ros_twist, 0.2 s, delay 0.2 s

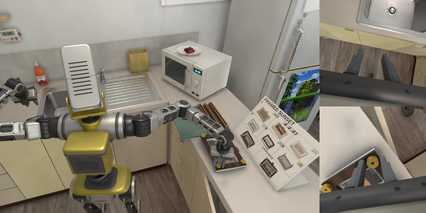R 30 -625 51, 0 0 -100, 19 98 0, 32. L 306 423 285, 47 13 -87, 26 -96 0, 40. Base. Camera -698 -303 1007, 80 -1 -60, -2 -100 -1

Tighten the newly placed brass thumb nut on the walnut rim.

right_twist: {linear: {x: 0.000, y: 0.000, z: 0.000}, angular: {x: 0.00, y: 0.00, z: 0.38}}
right_gripper: {position: 0.020}
left_twist: {linear: {x: 0.000, y: 0.000, z: 0.000}, angular: {x: 0.00, y: 0.00, z: 0.00}}
left_gripper: {position: 0.040}
cmd_vel: {linear: {x: 0.000, y: 0.000}, angular: {z: 0.00}}
